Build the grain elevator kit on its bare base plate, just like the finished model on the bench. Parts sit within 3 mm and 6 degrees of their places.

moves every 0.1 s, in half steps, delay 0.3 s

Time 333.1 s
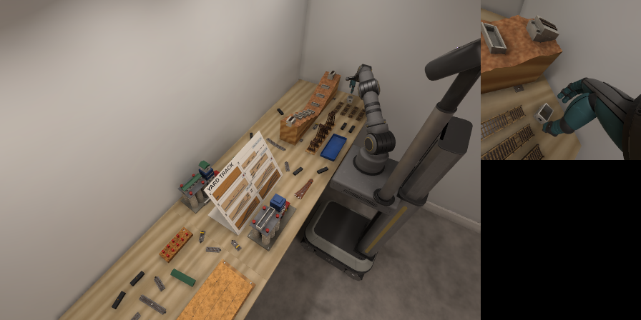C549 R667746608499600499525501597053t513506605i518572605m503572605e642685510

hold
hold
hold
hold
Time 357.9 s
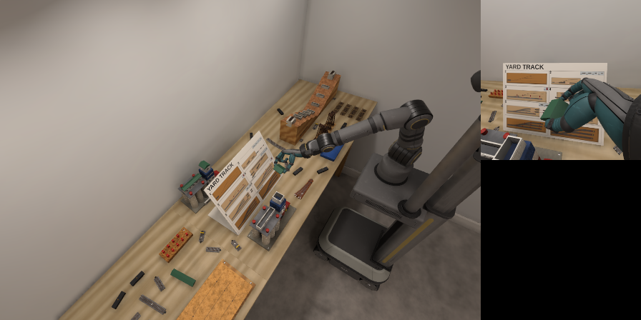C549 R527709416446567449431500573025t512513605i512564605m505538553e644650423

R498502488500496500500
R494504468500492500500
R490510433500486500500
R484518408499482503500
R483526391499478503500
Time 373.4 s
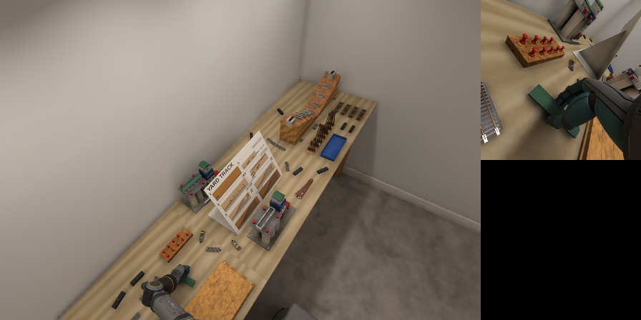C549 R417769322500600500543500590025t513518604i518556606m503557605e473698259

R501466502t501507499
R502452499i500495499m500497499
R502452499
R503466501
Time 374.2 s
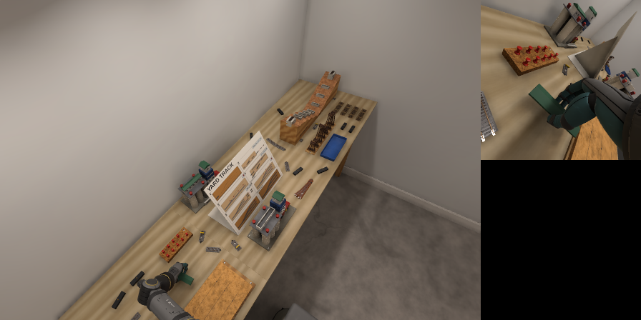C549 R417760321500600500543500590024t513520605i518557605m503557605e474693258

R503496503500498500500
R518488513500492500500
R538476526500484500500
R562462545500474500500
R581450557500464500500
R600440567498458501500
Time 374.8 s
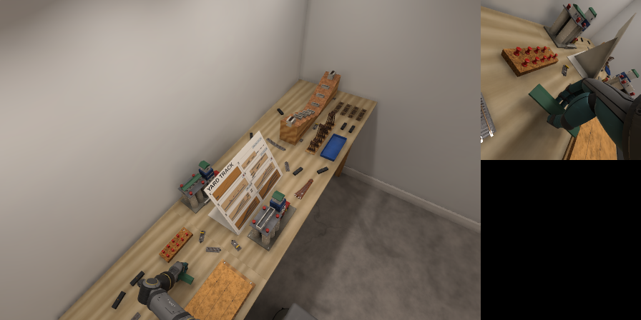C549 R418759323500600500540500591024t513520605i518557605m503557605e475690257

R611434574498452501500
R617432578500450500500
R618432580500450500500
R618432580500450500500
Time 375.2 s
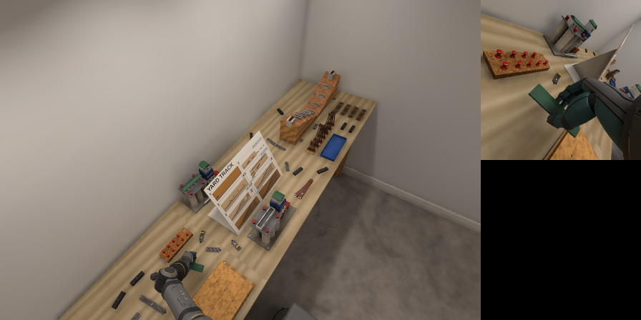C549 R432750332500600500520500598024t513520605i518557605m503557605e485672256

R618432580500450500500
R618434580500450500500
R619436579500448500500
R626444574498446501500
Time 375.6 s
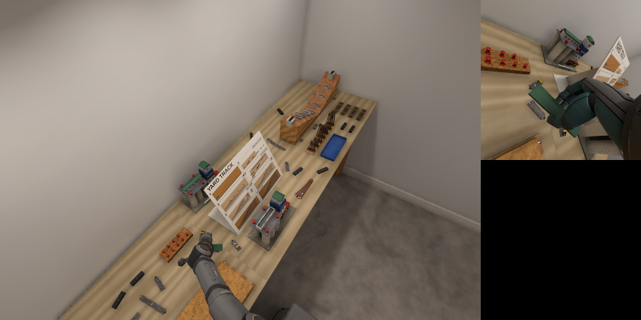C549 R453739346499600499490501599024t513520605i518557605m503557605e502656264

R633450570500442500500
R641462562500438500500
R643472557502436499500
R642488549500436500500
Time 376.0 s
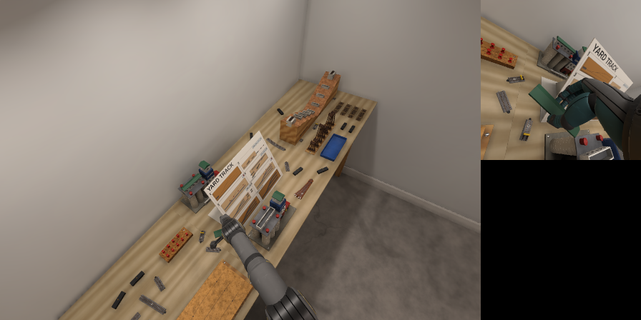C549 R474728359499600498460501591024t513520605i518557605m503557605e522649274

R635500541501438502500
R599520529501456502500
R555534516501474502500
R519530506
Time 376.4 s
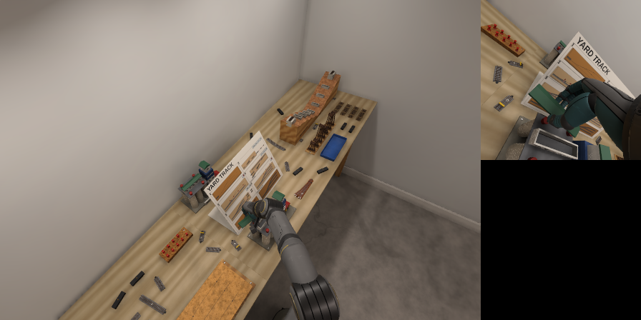C549 R498724368500600498429501571024t513520605i518557605m503557605e529650281

hold
hold
R500502500
hold
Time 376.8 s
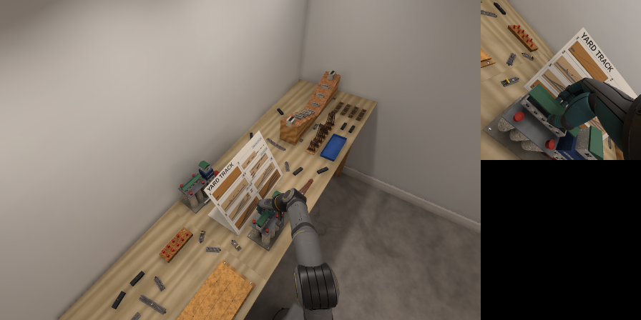C549 R508728371499600499419500558024t513520605i518557605m503557605e531652286

hold
R498508501499500498500
R498516501
R496522501
R498522501
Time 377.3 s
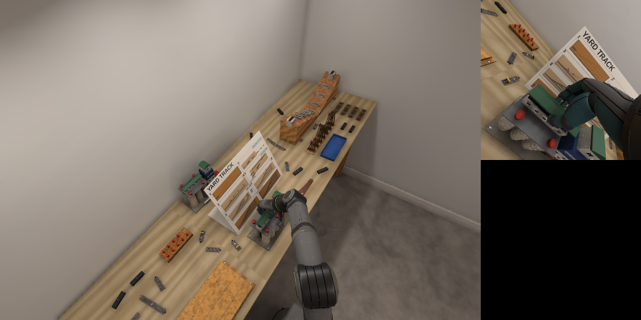C549 R508729371499600499419500558024t513520605i518557605m503557605e531652286

R498518501
R500516500
hold
R500506500
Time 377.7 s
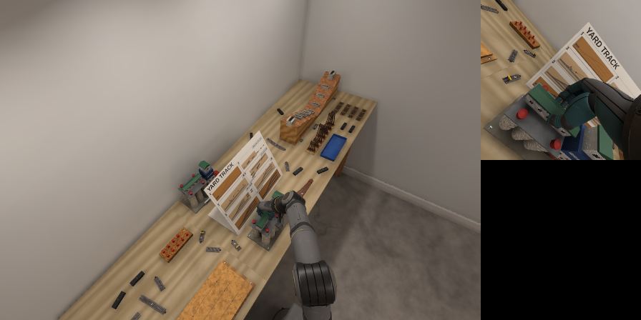C549 R508733371500600498419501558024t513520605i518557605m503557605e530653288

hold
hold
Rt501504500i499498500m500499500
Rt501500500i500500501m500500501
Rt500499500i500501500m500501500
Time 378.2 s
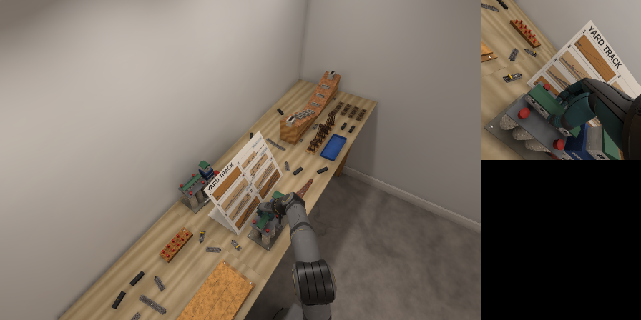C549 R508734371500600498419501558026t513519605i518558606m503558606e530653288

Rt500498500i500502500m500502500
Rt500498499i500502499m500503499
Rt500497500i500503500m500503500
Rt500496500i500506500m500505500
Ri500505500
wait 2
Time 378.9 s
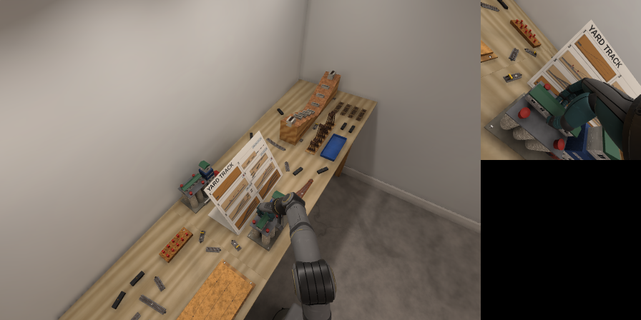C549 R508734371500600498419501558031t513517604i518560605m503561605e530653288

R500488500
R502468499
R520442490t500495500i500505500m500505500
R548420473t500489500i500510500m500511500
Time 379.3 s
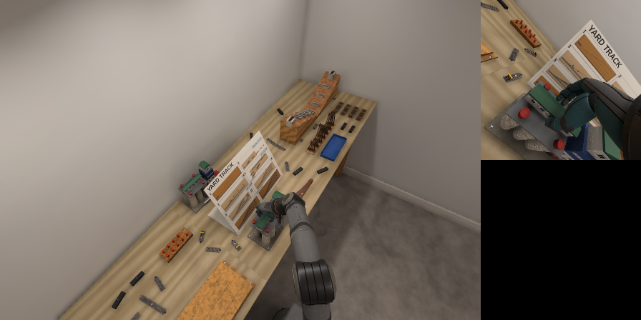C549 R508734371500600498419501558037t513514605i518565605m503564605e530653288

R568418464t500485500i500515500m500515500
R566432465t500482500i500517500m500517500
R544456475t500484498i500513499m500516500
R521478488t500490498i500508499
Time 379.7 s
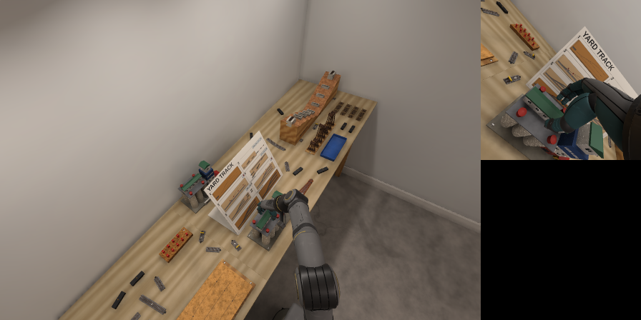C549 R513724368500600499419501558050t513508605i518571606m503571605e533650281

Ri500504499
hold
hold
hold
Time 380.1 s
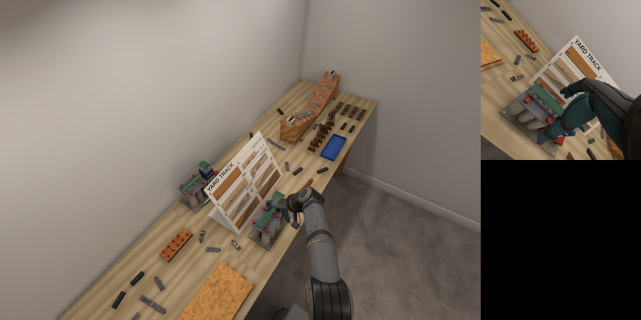C549 R520717364500600499419501558080t513491604i518586605m503589605e535648277

hold
hold
hold
R498500501
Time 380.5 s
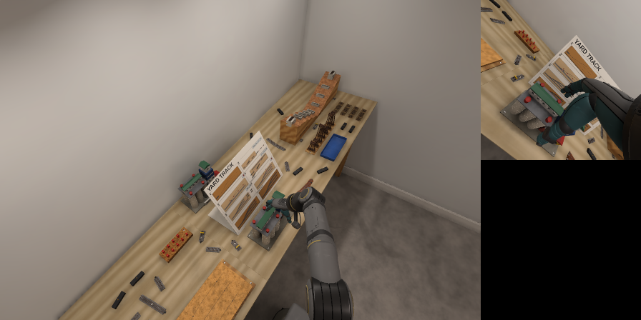C549 R520717364500600498419501558080t513490603i518589604m503590605e535648277

hold
hold
hold
hold
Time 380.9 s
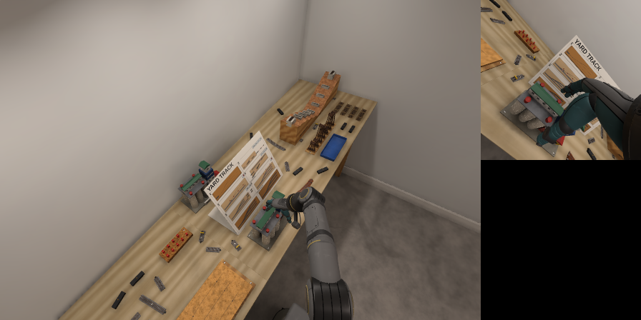C549 R520717364500600498419501558080t513490603i518589604m503590605e535648277

hold
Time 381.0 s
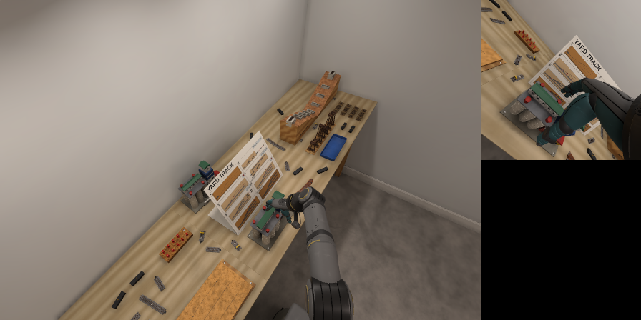C549 R520717364500600498419501558080t513490603i518589604m503590605e535648277

hold
hold
hold
hold
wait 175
done
